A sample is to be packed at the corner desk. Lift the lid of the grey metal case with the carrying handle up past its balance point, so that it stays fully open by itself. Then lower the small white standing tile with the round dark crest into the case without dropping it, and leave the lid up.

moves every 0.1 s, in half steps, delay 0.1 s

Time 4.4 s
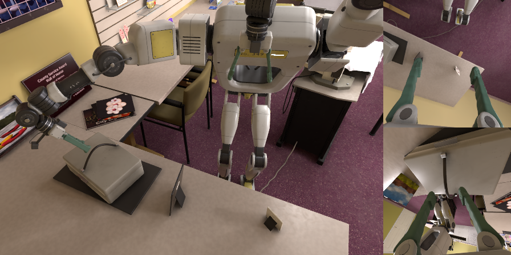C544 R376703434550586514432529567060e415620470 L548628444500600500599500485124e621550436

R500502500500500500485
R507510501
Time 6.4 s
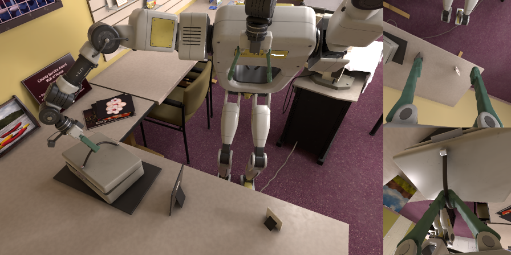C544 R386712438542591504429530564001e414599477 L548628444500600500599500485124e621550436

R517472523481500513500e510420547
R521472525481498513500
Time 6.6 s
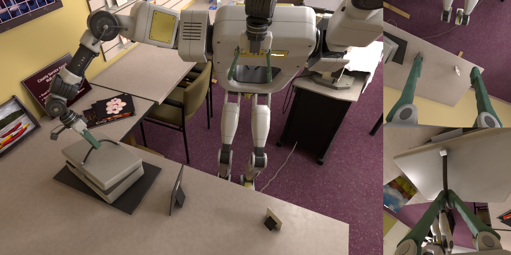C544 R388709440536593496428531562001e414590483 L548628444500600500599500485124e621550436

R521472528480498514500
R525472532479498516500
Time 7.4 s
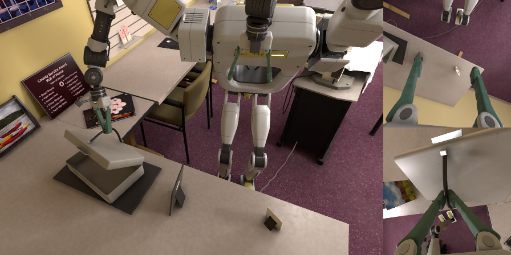C544 R399700455504590456418528549001e421563517 L548628444500600500599500485124e621550436

R532500543477496517500
R533504541477496517500
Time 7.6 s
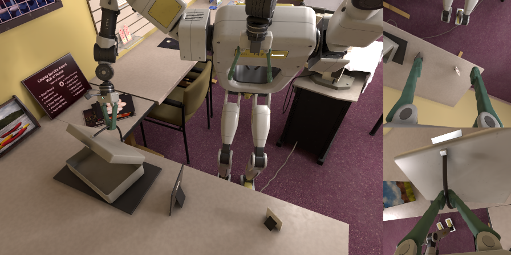C544 R402700458499586449416527547001e421563520 L548628444500600500599500485124e621550436

R535508543477496517500
R535512543479496519500
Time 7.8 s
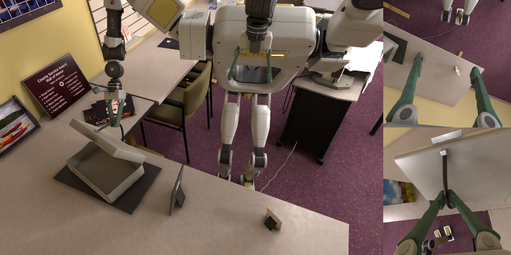C544 R405700462493579440414525544001e421564527 L548628444500600500599500485124e621550436

R535518545484496518500
R539524546487494518500
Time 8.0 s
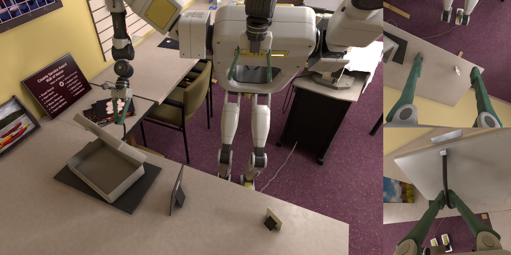C544 R408701467486572432412522541001e418569534 L548628444500600500599500485124e621550436

R538532545489494517500
R536536541490494515500
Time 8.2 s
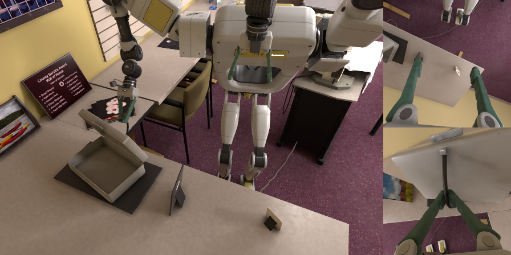C544 R412702472482567428410518539001e415576539 L548628444500600500599500485124e621550436

R528538535490494515500
R522536527491496514500
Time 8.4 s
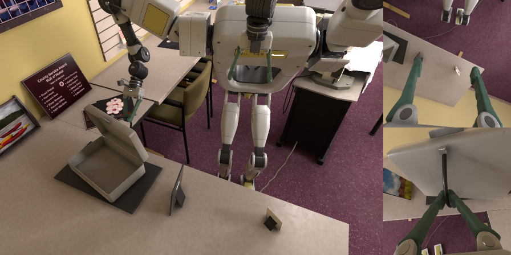C544 R416705476479562425408514537001e412584542 L548628444500600500599500485124e621550436

R516532519491498511500
R511528512492498509540
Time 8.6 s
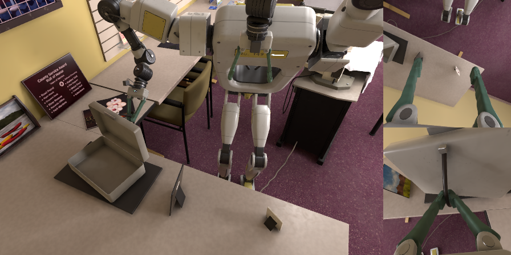C544 R418708479476558422407510536001e407598543 L548628444500600500599500485124e621550436

R508526509492498509540
R506520505495498506540
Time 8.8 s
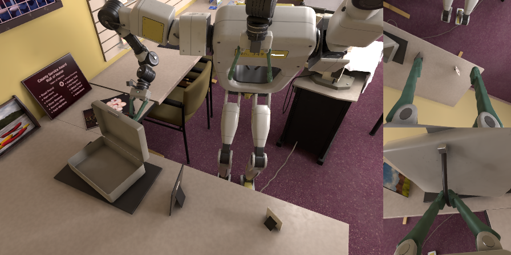C544 R419710481475556421407509535006e406601542 L548628444500600500599500485124e621550436

R503510503497498503538
hold
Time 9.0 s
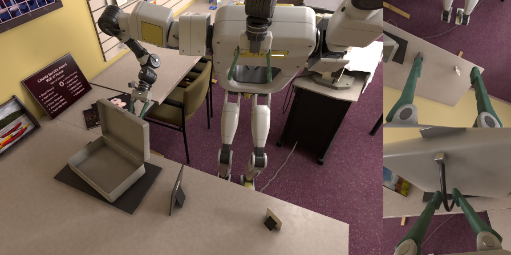C544 R420712481475554419406507534041e405608541 L548628444500600500599500485124e621550436

hold
hold
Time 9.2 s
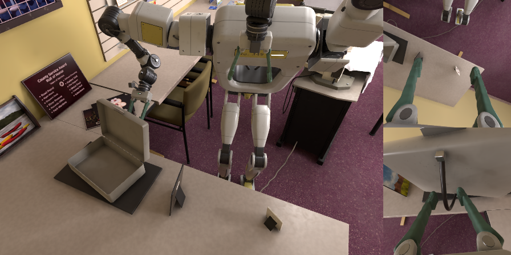C544 R420712481475553419406507534050e405609541 L548628444500600500599500485124e621550436

hold
hold
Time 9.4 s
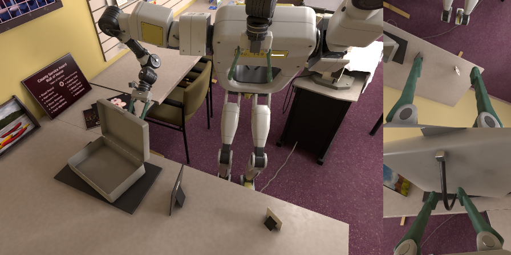C544 R420712481475553419406507534050e405609541 L548628444500600500599500485124e621550436

hold
hold
R507492514500498500500
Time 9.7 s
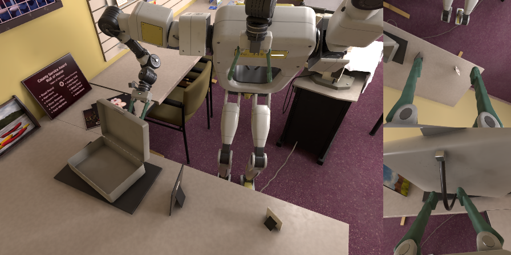C544 R420712481475553419406507534050e405609541 L548628444500600500599500485124e621550436

R515484529501496498500
R525478548501492496500
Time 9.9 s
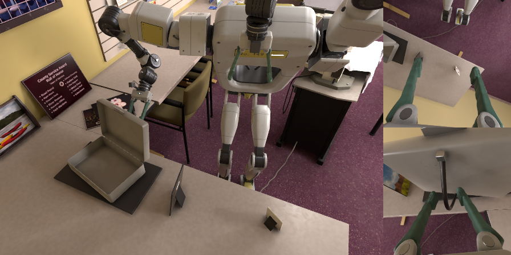C544 R420712482475553419406507534050e405608541 L548628444500600500599500485124e621550436

R539474559501486490500
R556482555496480483500
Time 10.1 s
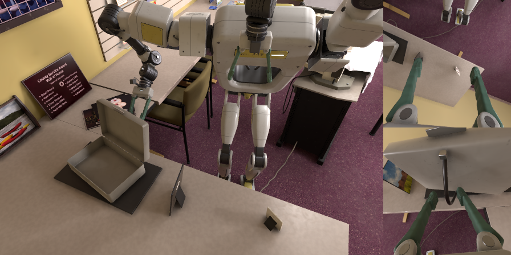C544 R423709487478554419405509531050e405606542 L548628444500600500599500485124e621550436

R566494537491478477500
R569508514489476473500
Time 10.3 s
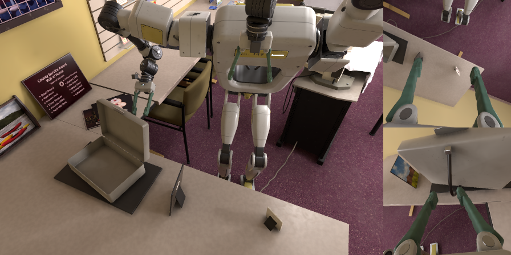C544 R429707493487555417404514525050e406604541 L548628444500600500599500485124e621550436

R570516491488476471500
R573520473486474473500
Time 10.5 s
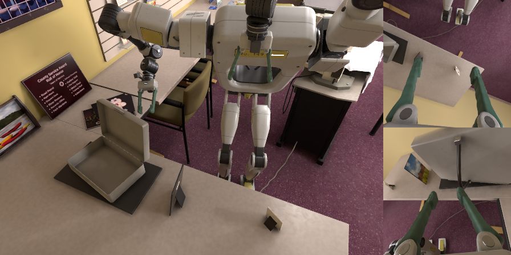C544 R438708495502551414405527513050e405609540 L548628444500600500599500485124e621550436

R579522457488474474500
R582524444490474478500
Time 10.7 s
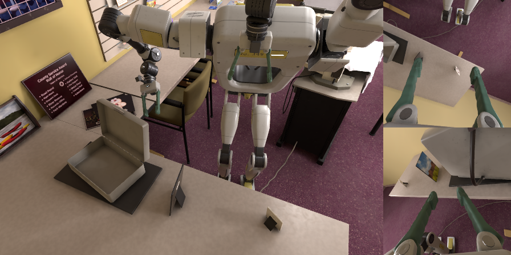C544 R446710491515546412407537503050e404613540 L548628444500600500599500485124e621550436

R582522434490474481500
R582516428492476485500
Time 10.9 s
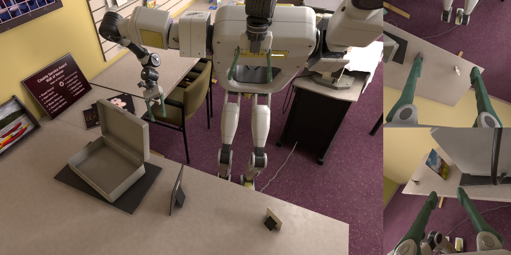C544 R453712486524542412410542495050e404615539 L548628444500600500599500485124e621550436

R580512427496478489500
R579508425498478493500
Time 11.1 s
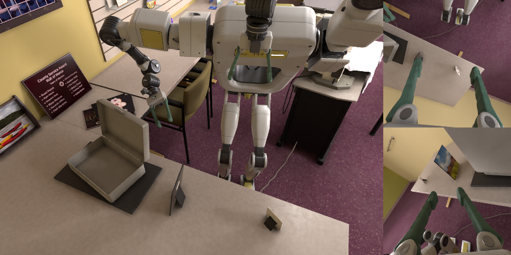C544 R464714477536536414414548484050e403621538 L548628444500600500599500485124e621550436

R579506425500478497500
R577502424500480500500
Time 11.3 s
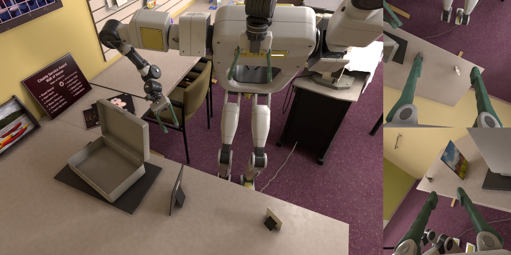C544 R472715468544534417417550477050e403624536 L548628444500600500599500485124e621550436

R577498424502482504500
R577498424505482507500
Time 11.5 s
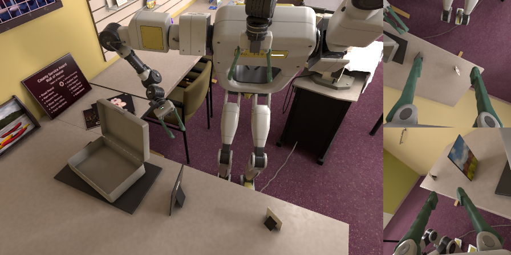C544 R481715460549534420418550471050e403627534 L548628444500600500599500485124e621550436

R577496424506482508500
R577492424507484511500
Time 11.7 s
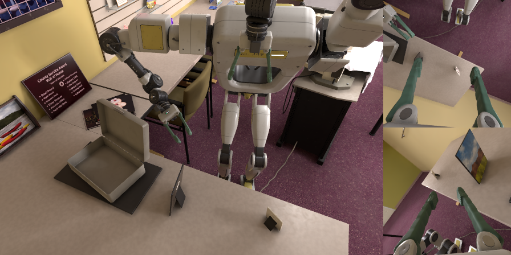C544 R487715454553536423419548467050e403629533 L548628444500600500599500485124e621550436

R576490426508486512500
R576490426510486513500e504546440
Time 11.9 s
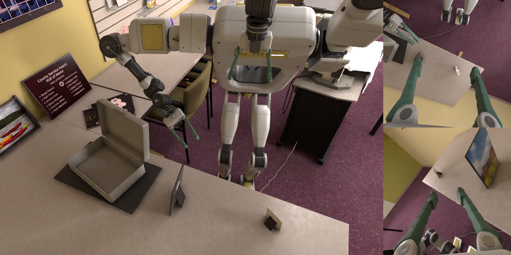C544 R498714444556540428419546463050e403636527 L548628444500600500599500485124e621550436

R576492426510484513500e506546421
R580490424510484516500
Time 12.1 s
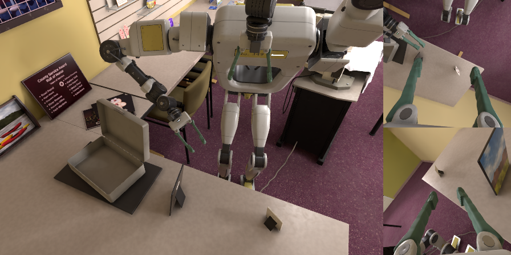C544 R503714438557544431419544461050e403638524 L548628444500600500599500485124e621550436

R579490425513486519500
R574490431513488519500
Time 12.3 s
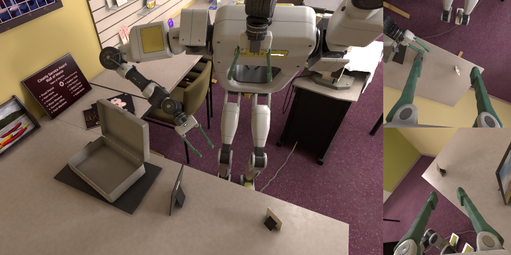C544 R514712428559551437419540457050e406647508 L548628444500600500599500485124e621550436

R571492434513488519500
R571494434513488519500
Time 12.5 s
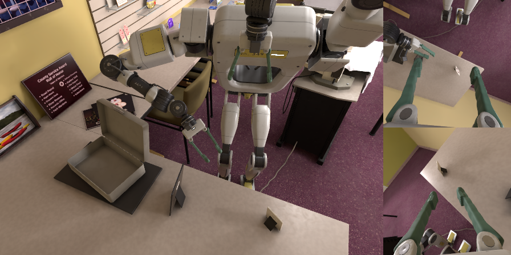C544 R520711422558556441419537456050e407648501 L548628444500600500599500485124e620550436

R572496433513490522500e567490334
R574498431513490522500e587474332
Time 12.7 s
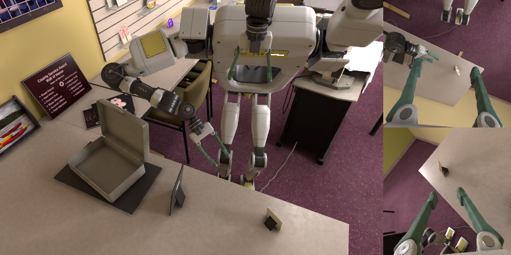C544 R530711413556564447418533453050e416650476 L548628444500600500599500485124e620550436

R575500433515490523500e600464341
R577504434516492521500e614458356
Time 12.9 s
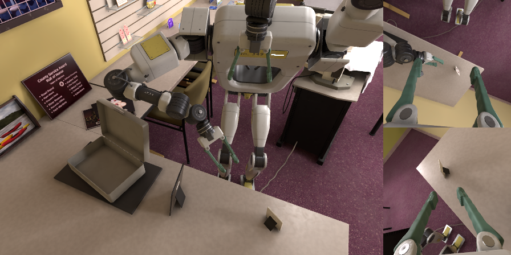C544 R536710407554568450418530452050e421648468 L548628444500600500599500485124e620550436

R578508433515492523500e624460372
R578516433515492523500e629468391
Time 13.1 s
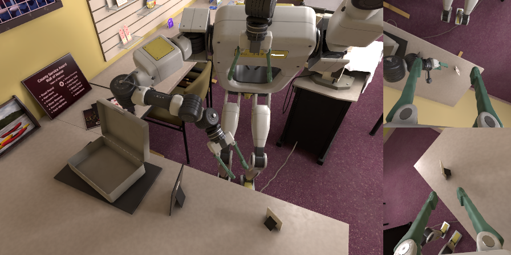C544 R544711400550575456417526451050e433644452 L548628444500600500599500485124e620550436

R578522433513494522500e632472410
R574532434512494520500
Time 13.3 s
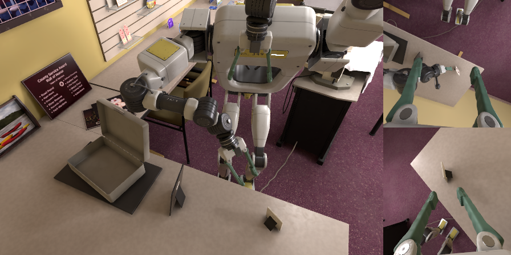C544 R554713391543582463417521449050e453639436 L548628444500600500599500485124e620550436

R571542437510494519500
R562552448507496514500
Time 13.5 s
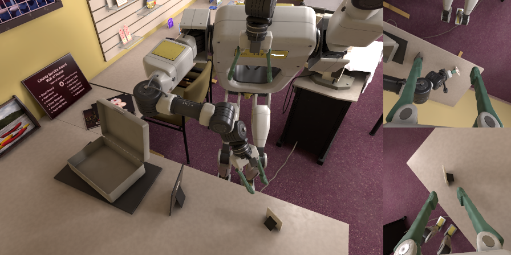C544 R560715385539586467416518448050e460638432 L548628444500600500599500485124e620550436

R551558459504496508500
R532554472502496504500
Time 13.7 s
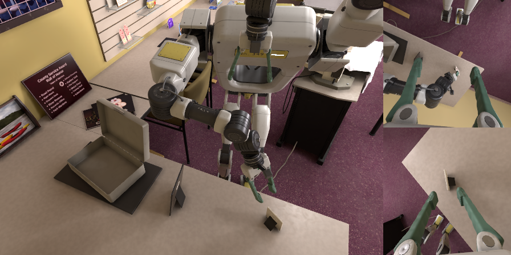C544 R569722378534590471416515447050e477640427 L548628444500600500599500485124e620550436

R517542483500498503500
R506524492
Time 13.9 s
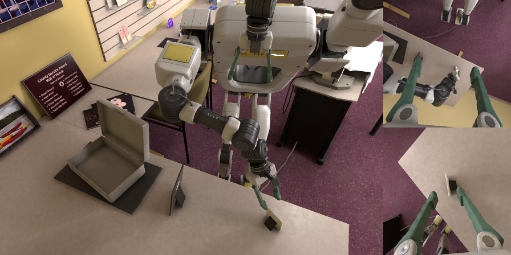C544 R571726376533590473417514446050e480641427 L548628444500600500599500485124e620550436

hold
R500502500
